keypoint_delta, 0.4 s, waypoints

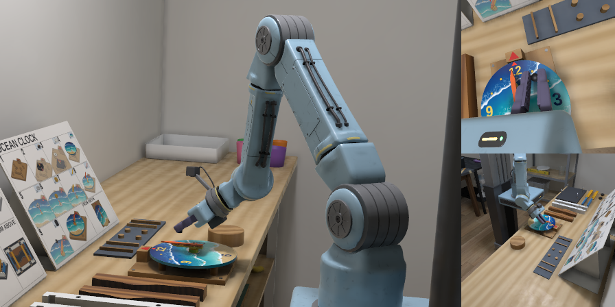R -88 450 1668, -78 60 18, 24 2 97, 11. Base. Camera 534, 1 17 99, 100 -5 0

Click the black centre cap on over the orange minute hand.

R535496455503501499495501477 B500500500
